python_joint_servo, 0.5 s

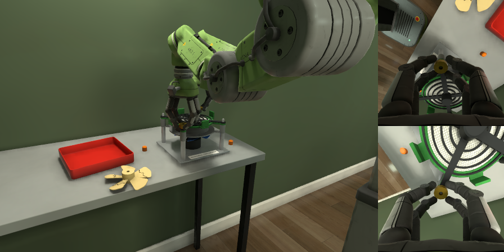R joints -14 28 24 57 127 139 76, 603 -66 959, 1 0 -100, 44 90 0, 17, tips 18 -16 147, 18 16 147, -18 16 147, -18 -16 147. L joints -13 -27 81 55 53 -139 -83, 454 111 958, 0 0 -100, 86 51 0, 17, tips 18 16 147, 18 -16 147, -18 -16 147, -18 16 147. Torso joints 782. Base. Camera -171 519 1205, 78 -54 -32, -56 -83 2
right.servo_j([-0.247, 0.496, 0.420, 0.986, 2.208, 2.432, 1.335])
right.gripper.move(0.017)
right.move_thumb(0.018, -0.016, 0.147)
right.move_index(0.018, 0.016, 0.147)
right.move_middle(-0.018, 0.016, 0.147)
right.move_ring(-0.018, -0.016, 0.147)
left.servo_j([-0.229, -0.473, 1.409, 0.961, 0.933, -2.430, -1.450])
left.gripper.move(0.017)
left.move_thumb(0.018, 0.016, 0.147)
left.move_index(0.018, -0.016, 0.147)
left.move_middle(-0.018, -0.016, 0.147)
left.move_ring(-0.018, 0.016, 0.147)
torso.move(0.782)
base.move(0.000, 0.000, 0.000)

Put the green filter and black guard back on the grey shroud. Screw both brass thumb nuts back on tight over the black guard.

right.servo_j([-0.246, 0.452, 0.544, 0.870, 2.253, 2.374, 0.239])
right.move_thumb(0.018, -0.017, 0.147)
left.servo_j([-0.229, -0.509, 1.494, 0.870, 0.880, -2.356, -0.366])
left.move_middle(-0.018, -0.016, 0.146)
left.move_ring(-0.018, 0.016, 0.146)
torso.move(0.783)
